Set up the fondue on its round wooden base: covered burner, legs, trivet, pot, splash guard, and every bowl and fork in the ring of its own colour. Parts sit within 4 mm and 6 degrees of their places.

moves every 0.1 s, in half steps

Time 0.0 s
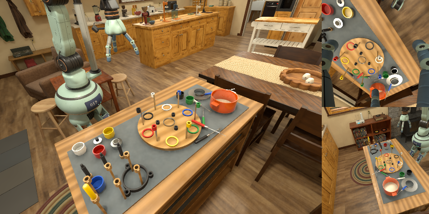C538 R444554434500600501548500588142t500418647i571541647m429541647e368491475

hold
B503499495
B512498482
B523496466
B533494450
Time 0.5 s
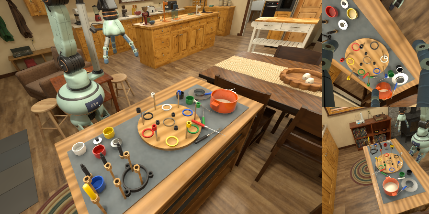C538 R444554423500600500554500584142t500418647i571541647m429541647e371491471

B540491440
B544490434
B544490433
B541491438
B534493448
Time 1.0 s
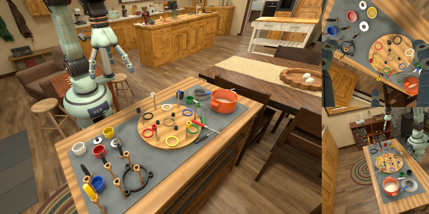C538 R444555385500600501572499569142t500418647i571541647m429541647e384491450

B525495461
B514497478
hold
hold
hold
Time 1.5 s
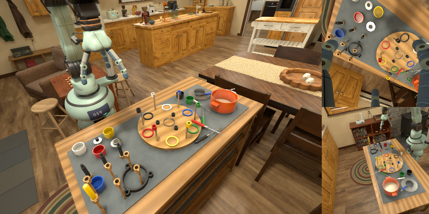C538 R442554377500600501576500565142t500418647i571541647m429541647e387491443

hold
hold
hold
hold
R493524508500510500500t500504500i496498500m504498500
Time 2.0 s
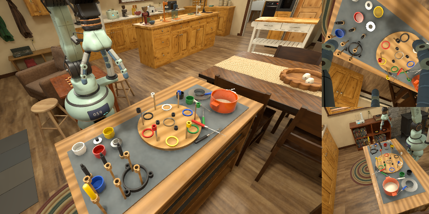C538 R442555377500600501577500564142t500418647i571541647m429541647e387491443

R489550514500520500500t500512500i490494500m510494500
R483570520500528500500i490494500m510494500
R478584524500534500500t500510499i491495499m509495499
R477594523500536500500t500507500i491495500m509495500
R476596521500536500500t500505500i490495500m510495500
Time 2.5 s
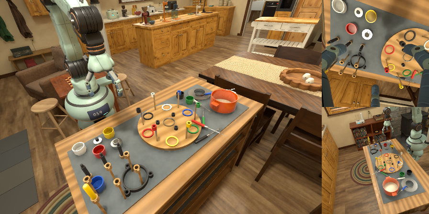C538 R437577383500600501592500539114t500434647i556532647m444532647e384490446

R476598516500536500500t500505500i490494500m510494500
R476600513498536499500t500506500i490494500m510494500
R476600505498534499500t500507500i490494500m510494500
R476602497500534500500t500508500i490494500m510494500
R477600488501536498500t500509500i496498500m504498500
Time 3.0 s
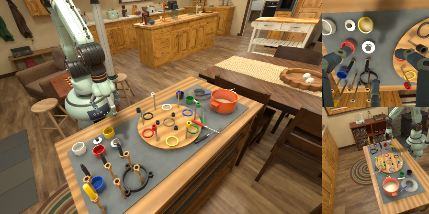C538 R430604384500600501600500506085t500444647i541524647m459524647e387491441

R477598484501536498500t500509500i496498500m504498500
R483594478500536500500t500509500i497498500m503498500
R492592474500536500500t500504500i499499500m501499500
R501590470498534499500t500506499i488493498m512493498
R508586467498532499500t500504500i499499500m501499500
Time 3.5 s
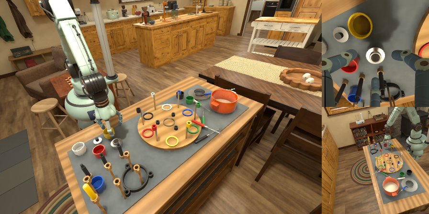C538 R428630377501600501596499473067t500455646i534520646m466520646e396500426

R510570471498524499500t500509499i491495498m509495498
R511554478500518500500t500501500i504503500m496503500
R506528490
hold
Ri503501501m497501501
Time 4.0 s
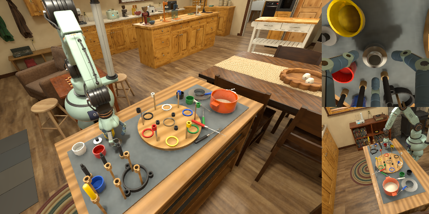C538 R430639374501600501593500463070t500457646i537522646m463522646e402507417

R499500502
R500504500
R499520497499500502500
R499536495
R499544497
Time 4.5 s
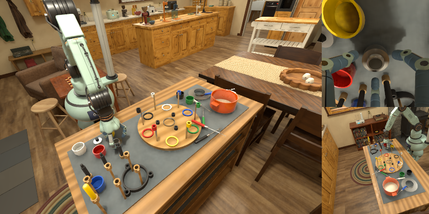C538 R429645373500600500593500463071t500457646i538522647m462522647e404509414

R500540500
R500524500
R500508500
hold
hold
Rt500511501i489494500m511494500
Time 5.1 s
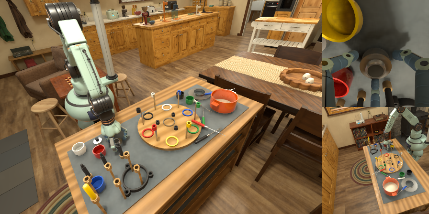C538 R429649373500600500593500463071t500457646i538521647m462521647e406512411

hold
Rt500512500i489494500m511494500
Ri498499499m502499499
Rt500507498i491495497m509495497
Rt500512496i484490494m516490494
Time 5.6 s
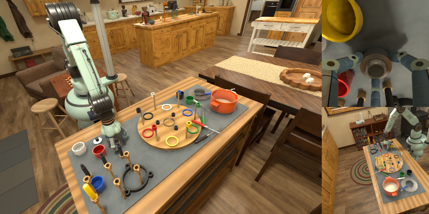C538 R429649373500600500593500463054t500466647i531518647m470518647e406512411

Rt500516494i478487491m522487491
Rm521487491
R504486505
R509460512m520488492
R518438525498502499500
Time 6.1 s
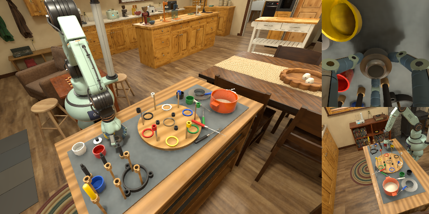C538 R431644375500600500593500463052t500467647i530517647m471517646e405510414

R530424539
R543420544500502500500
R555422544502502501500
R567428540502502501500
R576436536
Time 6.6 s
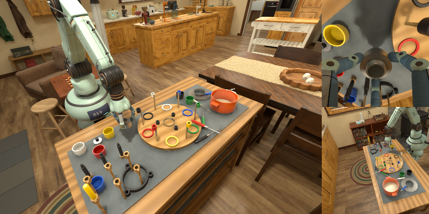C538 R445623386500600500592500461052t500467647i530517647m471517646e402500429

R585450530500502500500
R595462524501502498500
R603478519501502498500
R604492518501502498500
R603506522501502498500
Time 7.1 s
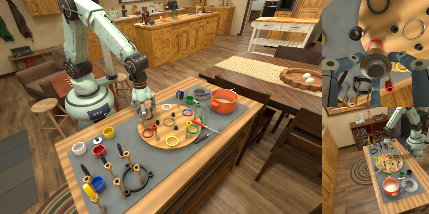C538 R472616392500600500591500459052t500467647i530517647m471517646e411503432

R599520529501504498500i478489492
R591536535
R580550541500504500500
R568562545
R557570545499504497500
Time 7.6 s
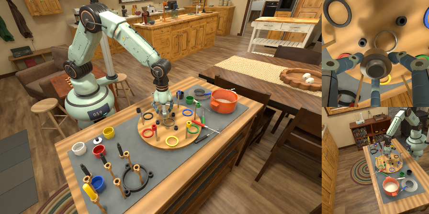C538 R494629402499600500590501456052t500467647i530518647m471517646e428516432

R540568538
R526560527501502498500
R512542514
R504518505
hold
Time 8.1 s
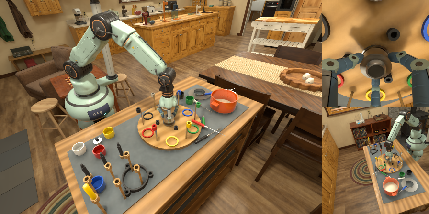C538 R499640407500600500589500455052t500467647i530518647m471517646e436524432

hold
hold
R499502497
R500506496498500499500
R500512496
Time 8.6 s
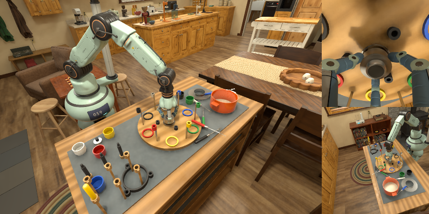C538 R499641407500600499589500455052t500467647i530518647m471517646e436524432

R500514500
R500514500
R500512500
R500508500
hold
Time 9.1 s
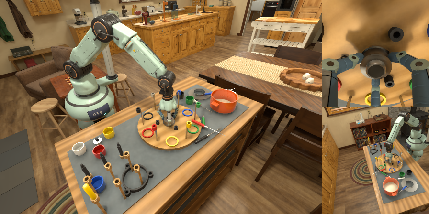C538 R499644407500600499589500455052t500467647i530518647m471517647e437526431

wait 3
Rt500508498i488495497m510494497
R500498500t500499500i499500500m501500500
Rt500498500i502501500m498501500
R500492500t500496500i504502500m497502500
R500466500t500492500i507503500m494504500
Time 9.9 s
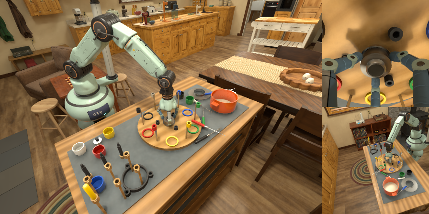C538 R499643407500600499589500455059t500463647i533519647m468519647e437525432

R500444500
R500456500i503502500m496502500
R500484500
hold
hold
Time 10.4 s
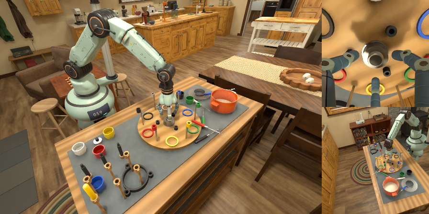C538 R499635407500600499589500455070t500457647i537522647m463522647e434521433

R487488490502506501500t500512500i489494500m511494500
R473472479502510501500
R452460464501512503500t500512500i489493500m511493500
R434458454501516503500t500512500i489493500m511493500
R421458448503516502500t500505499i494496498m506496498
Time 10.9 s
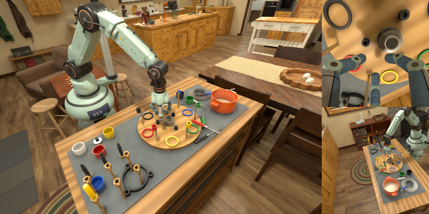C538 R487627398499600501584501445037t500474647i523514647m477513647e427515431

R416464450503516502500t500504500i496497500m504498500
R412474452502516504500t500504499i494497498m506497498
R409486457502516504500t500510496i488493495m512493495
R404502466502516504500t500503499i497498499m503498499
R400518476501516503500t500506498i493496497m507496497
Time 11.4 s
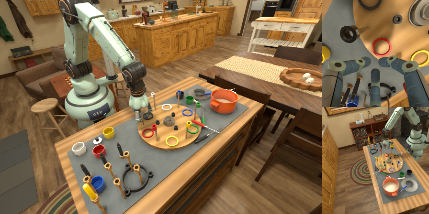C538 R462623388498600504574504433019t500481644i514508644m486508644e413506428

R401530483501516503500t500496502i506503503m494503503
R402534488502518504500t500496502
R401532490502520504500
R399526489502522504500i503502501
R399516486504524505500
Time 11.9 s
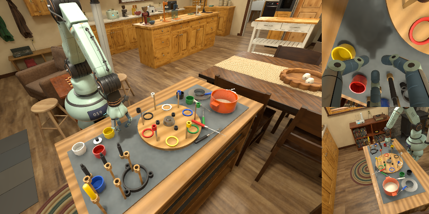C538 R435631385497600507561507421028t500478646i519511646m481511646e403503424

R398508483504526505500
R398506483502526504500
R399508482502524504500
R406520486502520504500
R416534492502516504500
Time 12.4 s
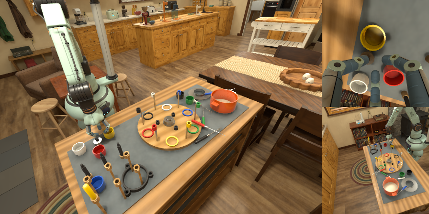C538 R408635381496599511542511410029t500477646i520511646m481511646e393501421

R439540496
R462538501501504503500
R482524503
R495508501499500502500
R500500500
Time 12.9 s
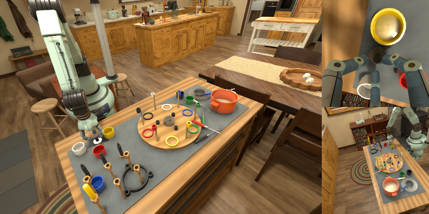C538 R401641381495599511539512409029t500477646i520511646m481511646e392504415

hold
R501502498
R501514498
R502526501
R503528499
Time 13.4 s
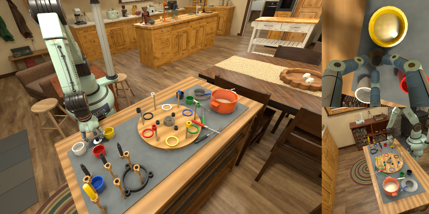C538 R401645381495599511539512409029t500477646i520511646m481511646e393506413

R502526501
R500516500
hold
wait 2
Rt500505500i496498500m504498500
hold
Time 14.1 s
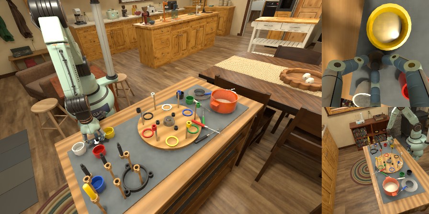C538 R401648381495599511539512409028t500478647i519511646m481511646e394508411

Rt500505500i496498500
Rt500505500i496498500m504498500
Rt500505500i496498500m504498500
Rt500505500i496497500m504498500
Rt500503500i496497500m504497500
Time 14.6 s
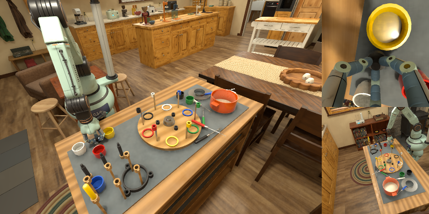C538 R401648381495599511539512409015t500486647i514508647m486508647e394508411

Rt500502498i497498498m503498498
Rt500506496i492496495m508495495
Rt500510495i488494493m512493493
R505486496i488493493m512493493
R511458490500498500500
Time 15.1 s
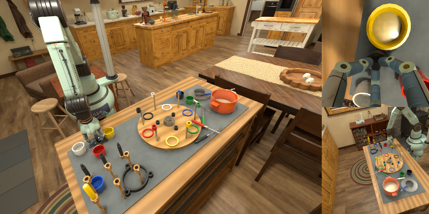C538 R402647380495599511539512409012t500487646i513507646m488507646e393507411

R529438482
R556432473500498500500
R579438473500496500500
R591446484
R599454498500498500500
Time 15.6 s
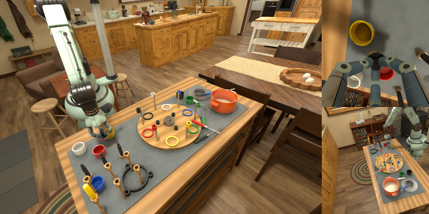C538 R418630375494599511541512410012t500487646i513507646m488507646e396503419

R601460511500498500500
R603466522500498500500
R602474528501496498500
R603480534501496498500
R604486536501496498500
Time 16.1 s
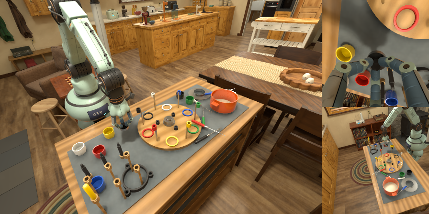C538 R445621381494599510544512411012t500487646i513507646m488507646e405504424

R603492538501496498500
R602498540501496498500
R600506539501494498500
R601512542501494498500
R601518542498494499500
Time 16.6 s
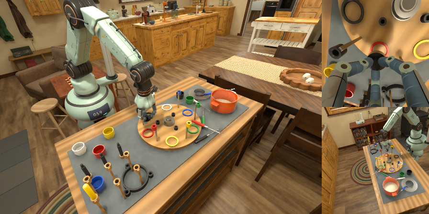C538 R473622391493599511548513413012t500487646i513507646m488507646e419511426

R598522542498494499500
R593526546501494498500
R582528546501494498500
R565528543501494498500
R544524540501496498500
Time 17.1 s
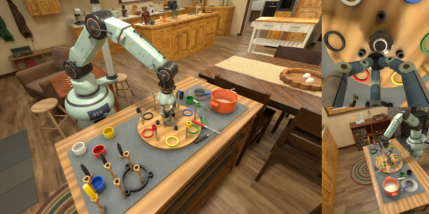C538 R496629403492599510553513416012t500487646i513507646m488507646e434523429

R523516528
hold
hold
R500500500
R500500500
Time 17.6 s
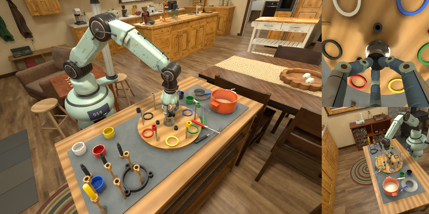C538 R500631406493599510554513417012t500487646i513507646m488507646e436525430

R499502502498498499500
R499506502497500498500
R499512502497500498500
R499516502
R500518500i488494494m511492494
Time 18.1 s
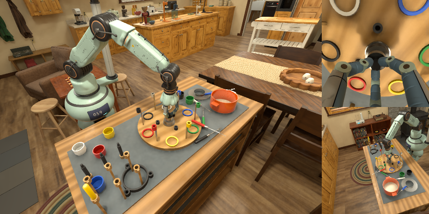C538 R499634407494599508554510417012t500487646i513507646m488507646e436525431

R500518500
R500512500
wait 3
Rt500504498i494497497m506496497
Rt500501500i499500500m501500500
R500498500t500498500i502501500m498501500
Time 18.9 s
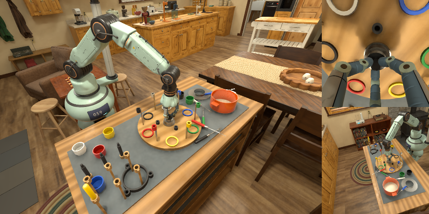C538 R499636407494599508554510417013t500486646i513508646m487507647e437526430

R500492500t500496500i504502500m496502500
R498470499t500493499i506503499m494503499
R496448495t500493500i505503500m495503500
R477444479498502499500t500496500i503501500m497502500
R456454460498504499500
